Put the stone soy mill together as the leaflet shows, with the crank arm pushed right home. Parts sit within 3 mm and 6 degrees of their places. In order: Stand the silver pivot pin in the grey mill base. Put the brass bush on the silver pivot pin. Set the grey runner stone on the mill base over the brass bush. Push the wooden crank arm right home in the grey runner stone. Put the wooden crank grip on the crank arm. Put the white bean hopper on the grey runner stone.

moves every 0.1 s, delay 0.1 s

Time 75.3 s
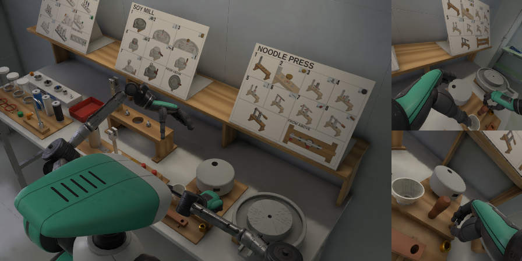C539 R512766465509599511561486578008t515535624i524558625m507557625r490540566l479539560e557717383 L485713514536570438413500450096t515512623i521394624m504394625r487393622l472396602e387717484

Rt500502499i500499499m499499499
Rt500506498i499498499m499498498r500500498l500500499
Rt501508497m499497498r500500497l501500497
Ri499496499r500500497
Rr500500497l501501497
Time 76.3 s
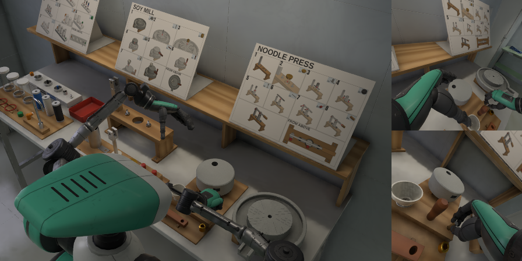C539 R512763465509599511561486578005t515536624i523556626m506555625r490540560l479540554e557715383 L485713514536570438413500450096t515512623i521394624m504394625r487393622l472396602e387717484

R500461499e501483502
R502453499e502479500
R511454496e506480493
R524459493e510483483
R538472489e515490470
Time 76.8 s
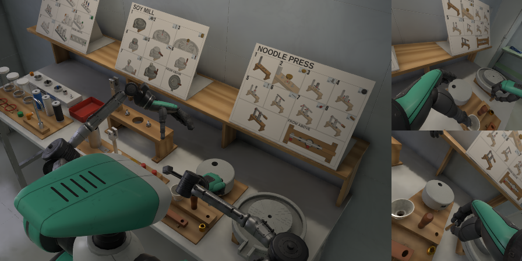C539 R514742464509599511561486578005t515536624i523556626m506555625r490541560l479541554e558706382 L485713514536569438413500450096t515512623i521394624m504394625r487393622l472396602e387717484

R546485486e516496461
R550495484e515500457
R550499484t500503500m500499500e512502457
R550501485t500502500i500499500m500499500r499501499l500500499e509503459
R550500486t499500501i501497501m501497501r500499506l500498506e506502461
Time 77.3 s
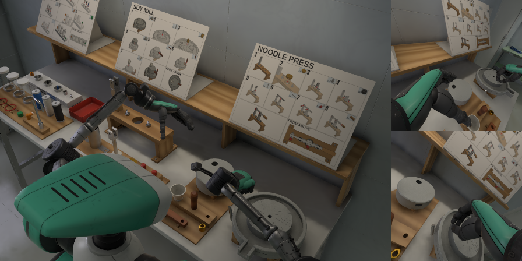C539 R537734457509599510561486578000t516541623i523554625m506553624r490541560l479541554e566704363 L485713513536570438413500450096t515512623i521394624m504394625r487393622l472396602e387717484

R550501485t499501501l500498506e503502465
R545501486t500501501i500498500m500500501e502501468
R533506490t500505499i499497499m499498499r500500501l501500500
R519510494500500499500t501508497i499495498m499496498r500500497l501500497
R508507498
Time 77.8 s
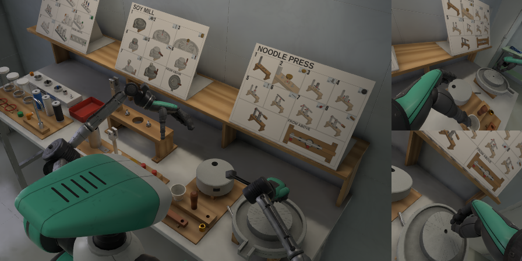C539 R561736451508599511561486578000t515541625i523552626m506552626r490540566l479539560e568705345 L485713513536570438413500450096t515512623i521394624m504394625r487393622l472396602e387717484

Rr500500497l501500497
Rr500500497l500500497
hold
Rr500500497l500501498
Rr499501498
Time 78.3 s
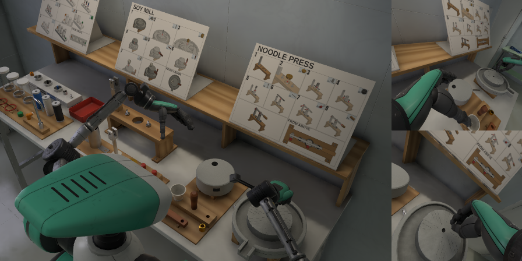C539 R563738450509599510561486578000t515543624i524550625m506550625r491540561l479539555e568705344 L485713514536570438413500450096t515512623i521394624m504394625r487393622l472396602e387717484

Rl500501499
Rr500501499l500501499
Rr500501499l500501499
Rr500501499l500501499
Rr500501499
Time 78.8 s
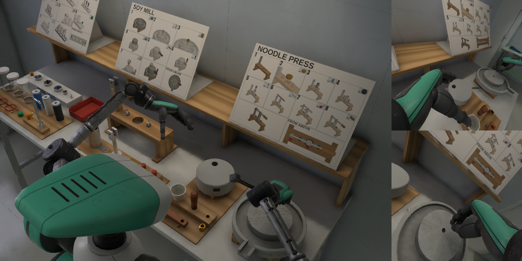C539 R563738450509599510561486578000t515543624i524550625m506550625r490541558l479541553e568705344 L485713514536570438413500450096t515512623i521394624m504394625r487393622l472396602e387717484

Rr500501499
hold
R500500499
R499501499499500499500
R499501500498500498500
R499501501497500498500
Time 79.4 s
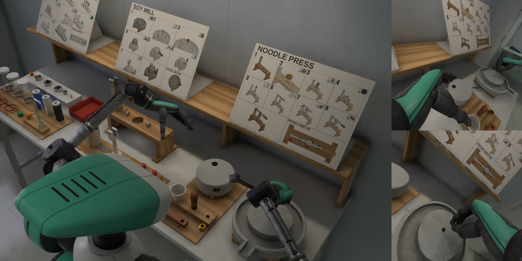C539 R563738450510599510561486578000t515543624i524550625m506550625r490542557l478541552e568705344 L485713513536570438413500450096t515512623i521394624m504394625r487393622l472396602e387717484

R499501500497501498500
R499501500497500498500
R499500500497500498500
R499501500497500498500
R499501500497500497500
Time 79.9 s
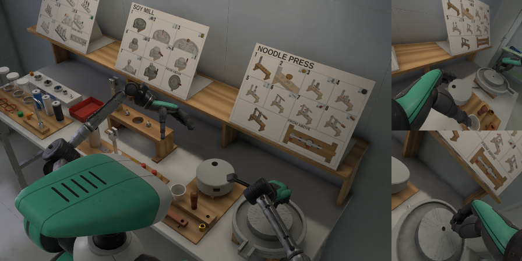C539 R563738450514599505561488579000t515543624i524550625m506550625r490542557l478541552e568705347 L485713514536570438413500450096t515512623i521394624m504394625r487393622l472396602e387717484

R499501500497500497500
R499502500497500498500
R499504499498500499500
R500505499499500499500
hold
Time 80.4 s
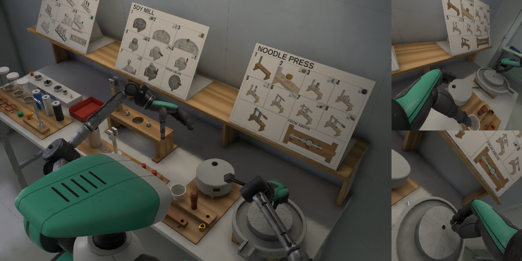C539 R563740450518598500560489579000t515543624i524550625m506550625r490542557l478541552e568705350 L485713514536570438413500450096t515512623i521394624m504394625r487393622l472396602e387717484

R500501500
hold
hold
R500499500499500502500
R500499500499500503500
R500499500499500504500
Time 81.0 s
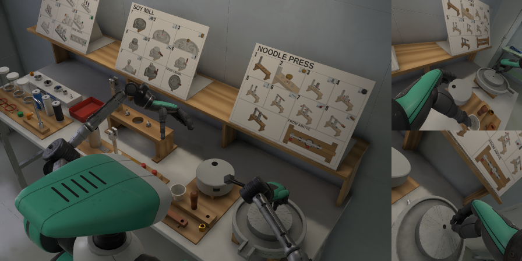C539 R563741450517599499560491579000t515542624i524550625m506550625r490542557l478541552e568705350 L485713514536570438413500450096t515512623i521394624m504394625r487393622l472396602e387717484

R500500500498500504500
R500500500498500503500
R500499500499500503500
R500499500499500504500
R500499500499500504500
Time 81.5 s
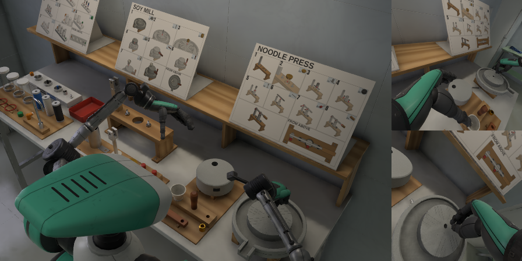C539 R563740450511599496560496580000t515543624i524550625m506550625r490542557l478541552e568705350 L485713514536570438413500450096t515512623i521394624m504394625r487393622l472396602e387717484

R500499500498500504500
R501499500498500504500
R501499500499500503500
R500500500499500503500
R500500500499500504500
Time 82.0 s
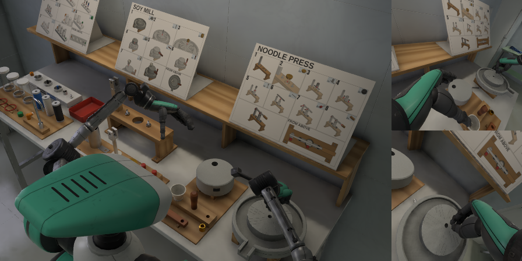C539 R562740450504600493561503580000t515543624i524550625m506550625r490542557l478541552e568705351 L485713514536570438413500450096t515512623i521394624m504394625r487393622l472396602e387717484

R500499500498500504500
R501499500498500504500
R501499500499500504500
R500500500499500503500
R500500499499500503500
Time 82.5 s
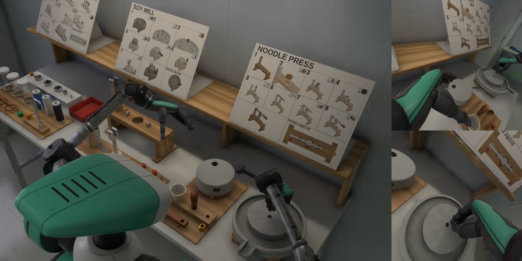C539 R562740450497599491560510579000t515543624i524550625m506550625r490542557l478541552e568705352 L485713514536570438413500450096t515512623i521394624m504394625r487393622l472396602e387717484

R500499500499500504500
R500499500498500504500
R500500500498500503500
R500500500499500503500
R500499500499500503500
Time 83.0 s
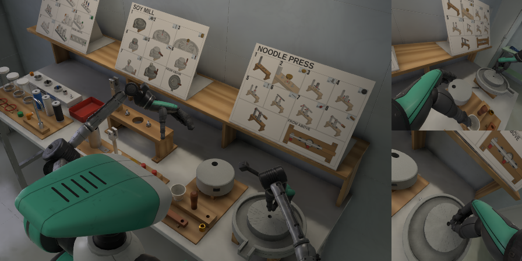C539 R562740450490599488559516579000t515543624i524550625m506550625r490542557l478541552e568705353 L485713514536570438413500450096t515512623i521394624m504394625r487393622l472396602e387717484

R500499500499500503500
R501499500499500503500
R501500500498500504500
R500501500
R500501500499500502500
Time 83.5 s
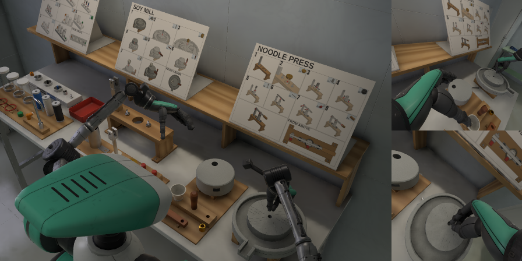C539 R562740450484598485558521579000t515543624i524550625m506550625r490542557l478541552e568705354 L485713514536570438413500450096t515512623i521394624m504394625r487393622l472396602e387717484

hold
R500500499500500501500
hold
hold
R500497500
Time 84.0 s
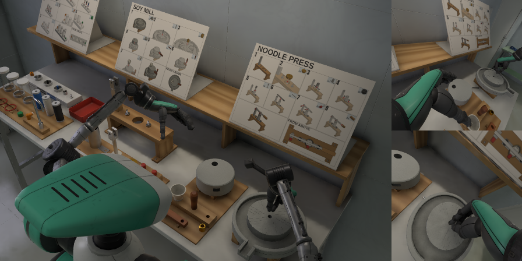C539 R562741450482597484558523578000t515543624i524550625m506550625r490542557l478541552e568705354 L485713514536570438413500450096t515512623i521394624m504394625r487393622l472396602e387717484

R500495501
R500497501
R500502500
R500507499e500499498
R500510499
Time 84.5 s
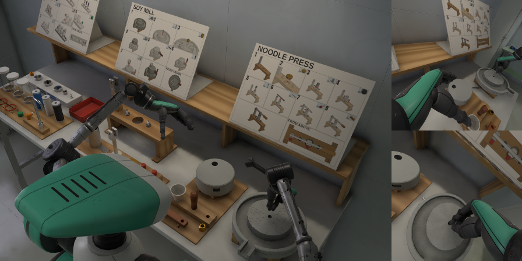C539 R562740450482597484558523578000t515543624i524550625m506550625r490542557l478541552e567705355 L485713514536570438413500450096t515512623i521394624m504394625r487393622l472396602e387717484

R500511500
R500513500
R500512500
R500512499
R500507499
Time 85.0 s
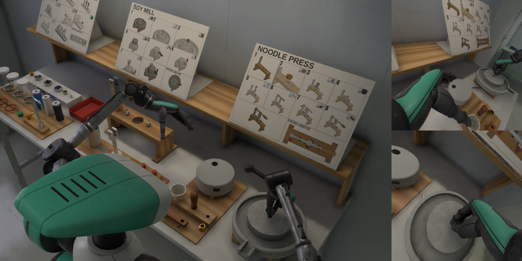C539 R562746450482597484558523578000t515543624i524550625m506550625r490542557l478541552e567707354 L485713514536570438413500450096t515512623i521394624m504394625r487393622l472396602e387717484

hold
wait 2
R500499500i499497499
Rt500500499i500503500m500503500r500500502l501500501
R500498500t500488501i501513501m501514501l500500503
R500496500t500480501i500520500m500519501r500500505l500499504
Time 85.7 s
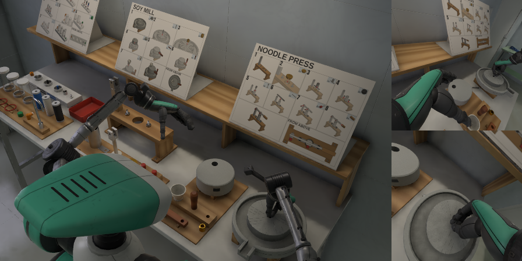C539 R562748450482597484558523578000t515542624i524552625m506552625r490542558l479541553e568707353 L485713514536570438413500450096t515512623i521394624m504394625r487393622l472396602e387717484

R499486500t500481501i500517500m500517500r500499504
R496478500500498500500i499510500
R488479501502492500500r500500502l500500502
R480487502503486500500r500500502
R476494503504483499500m500501500
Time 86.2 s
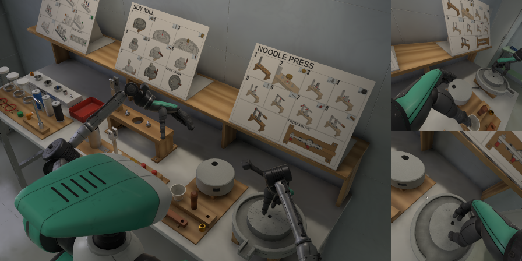C539 R559740450483597485551522583036t515522625i524572626m506572625r490541563l478540557e568705354 L485713514536570438413500450096t515512623i521394624m504394625r487393622l472396602e387717484

R475499503504482500500r500500502l500500501
R475500502504482500500r500499501e500501498
R476500502504482500500r500499501e500500498
R476500502504482500500l501499501
R476501502504481500500
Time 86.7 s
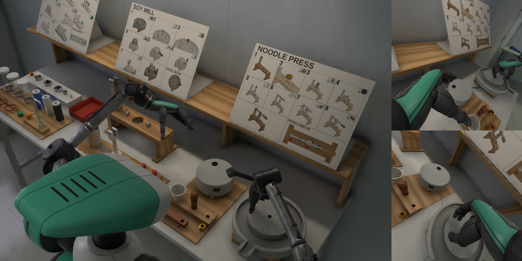C539 R546739452489599487521515597037t515521625i523572626m506573625r490540566l478540559e568706353 L485713514536570438413500450096t515512623i521394624m504394625r487393622l472396602e387717484

R476500503504481500500
R476500503504482500500
R476500502504482500500
R476500502505482500500
R477500502505482500500
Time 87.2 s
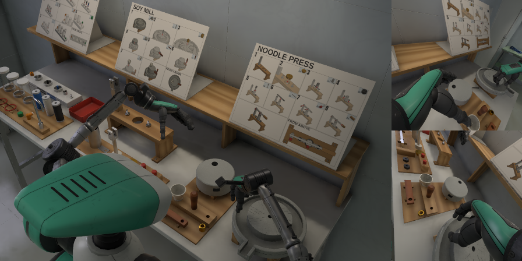C539 R534740453493599491487508599037t515521625i523572626m506573625r490540566l479539559e567708355 L485713514536570438413500450096t515512623i521394624m504394625r487393622l472396602e387717484

R477501502504482500500
R476500502504482500500
R476500503504482500500
R476501502504482499500e498502510
R476503502504482499500e498502510
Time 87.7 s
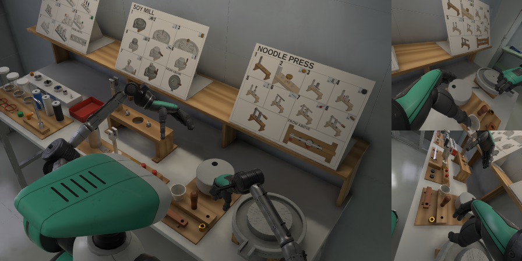C539 R521740454496600497455501589037t515521625i523572626m506573625r490540566l479539559e566711359 L485713514536570438413500450096t515512623i521394624m504394625r487393622l472396602e387717484

R476506502504483500500
R477511502504484500500
R480520502503485500500
R483530501502487500500
R489537501502492500500
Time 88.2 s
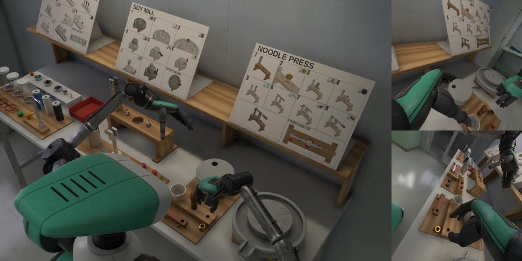C539 R509747456497600502430496572037t515521625i523572626m506573625r490540566l479539559e565715364 L485713514536570438413500450096t515512623i521394624m504394625r487393622l472396602e387717484

R496538500
R500534500
R501526499
R500514500e500502498
hold
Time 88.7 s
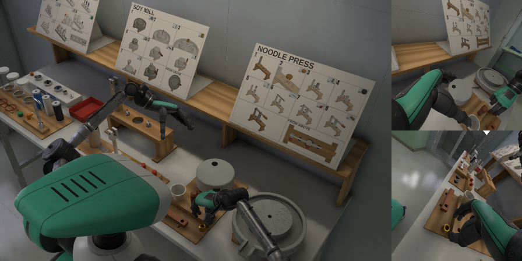C539 R507764456496600504427495568037t515521625i523572626m506573625r490540566l479539559e563723363 L485713514536570438413500450096t515512623i521394624m504394625r487393622l472396602e387717484

hold
R500500499
hold
Li499500500m500507500r500502500
Li497500500m500533494r500520501l501508504
Li495500500m501555473r501551487l503537506
Lm502550457r502561457l507561486
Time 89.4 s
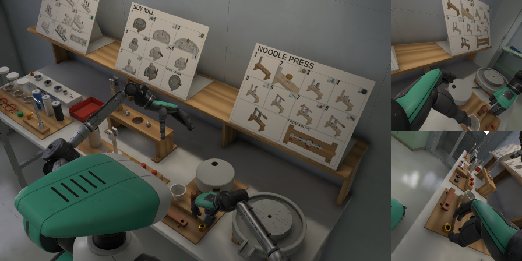C539 R507765456496600504427495568037t515521625i523572626m506573625r490540566l479539559e563723363 L485713514536570438413500450096t515512623i520394624m504407625r487400622l472398603e387717484

Li497500500m502526462r502540448l506552460
Lm501508479r502514464l504525456
hold
Lm500500495r500500498
R500498500 L502500499t500498501i500507502r500499496l500499495
